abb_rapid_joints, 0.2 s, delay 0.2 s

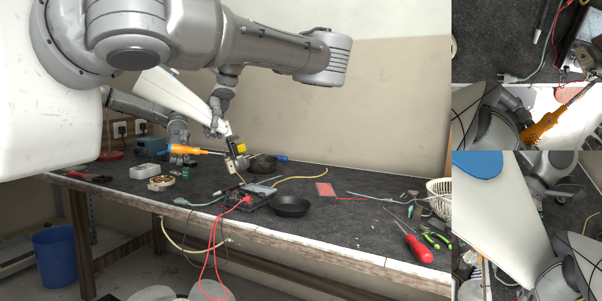R joints 75 39 -63 104 88 -80 32, 580 -18 222, -42 -19 -89, 55 72 -42, 3, tips 18 43 130, 25 66 133, 7 58 130, -11 66 129. L joints 67 42 -81 66 -45 88 -109, 538 58 172, -74 -67 -2, 4 -7 100, 22, tips 15 -29 134, 25 -67 135, 6 -69 134, -11 -68 131. Torso joints 675. Camera -220 -582 389, 82 53 -22, 54 -84 -1
T_ROB_R: MoveAbsJ [75.5,39.2,-63.5,104.1,88.2,-80.4,32.1], vmax, fine, tool0;
T_ROB_R: g_MoveTo 3.1;
T_ROB_R: Set_thumb [17.6,42.7,130.3];
T_ROB_R: Set_index [25.4,65.5,132.6];
T_ROB_R: Set_middle [6.5,58.5,130.3];
T_ROB_R: Set_ring [-10.7,66.0,129.2];
T_ROB_L: MoveAbsJ [66.6,42.0,-81.1,65.5,-45.5,87.8,-109.2], vmax, fine, tool0;
T_ROB_L: g_MoveTo 22.0;
T_ROB_L: Set_thumb [15.1,-29.4,133.9];
T_ROB_L: Set_index [24.7,-66.5,134.8];
T_ROB_L: Set_middle [6.1,-68.8,134.3];
T_ROB_L: Set_ring [-11.3,-67.7,130.8];
Set_torso [674.9];

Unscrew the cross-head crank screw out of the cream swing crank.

T_ROB_R: MoveAbsJ [75.8,39.4,-63.6,104.7,87.5,-80.4,32.6], vmax, fine, tool0;
T_ROB_R: g_MoveTo 0.0;
T_ROB_R: Set_thumb [8.6,65.8,120.2];
T_ROB_R: Set_index [24.1,56.0,130.2];
T_ROB_R: Set_middle [6.7,56.0,129.1];
T_ROB_R: Set_ring [-10.4,58.8,126.7];
T_ROB_L: MoveAbsJ [67.3,41.0,-81.7,63.4,-46.1,89.5,-110.7], vmax, fine, tool0;
T_ROB_L: g_MoveTo 7.1;
T_ROB_L: Set_thumb [11.1,-68.4,116.9];
T_ROB_L: Set_index [22.7,-49.5,128.8];
T_ROB_L: Set_middle [6.3,-57.4,129.8];
T_ROB_L: Set_ring [-11.1,-62.6,129.4];
